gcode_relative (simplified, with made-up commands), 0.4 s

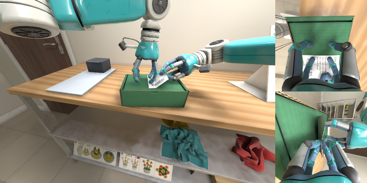R 529 -8 98, -30 88 -37, 64 47 61, 0, tips 0 -6 123, 7 0 124, 0 6 124, -7 0 123. L 504 64 88, -2 9 -100, 59 81 7, 56, tips 0 35 123, 34 0 123, 0 -35 123, -34 0 123. Base. Head 12 32. Camera 164 19 233, 83 18 -53, 21 -98 0

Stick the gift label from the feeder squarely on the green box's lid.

T1 M100 (thumb) 0.0 -1.4 1.1
T1 M100 (index) 2.2 0.0 1.2
T1 M100 (middle) 0.0 2.9 2.2
T1 M100 (ring) -2.2 0.0 2.1
T2 G91 G1 X0.2 Y-0.3 Z-0.6 A0.0 B0.0 C0.0 S55.7
